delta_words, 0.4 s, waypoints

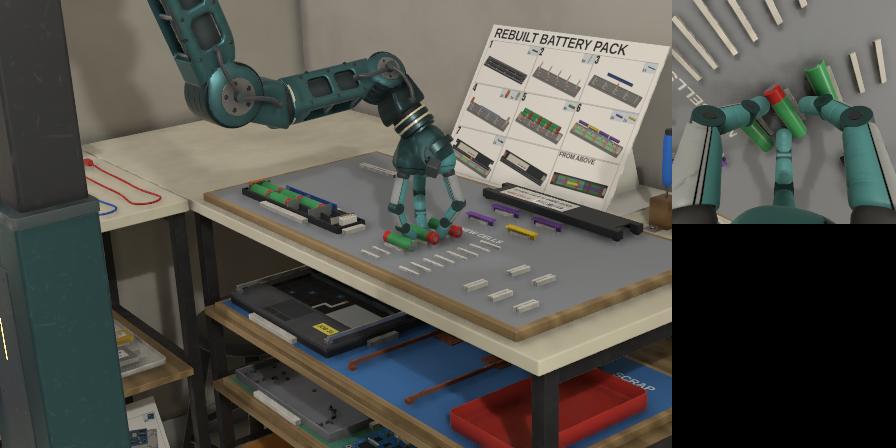R 102 559 1621, -3 100 -2, -90 -2 43, 36, tips 0 -26 153, 23 13 153, -23 13 153. Base. Camera 594, -2 32 95, 100 6 0

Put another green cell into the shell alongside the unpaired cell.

R down 2 tipright 1 open 1t500499500i501500500m500500500 B500500500
